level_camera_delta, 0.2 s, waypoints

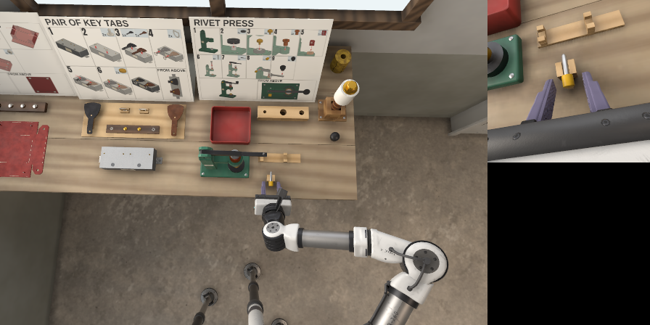R 85 1042 111, 2 71 71, 100 1 -3, 40. Camera 1066, -1 98 18, 100 1 0

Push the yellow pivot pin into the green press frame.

R500500500500501500460
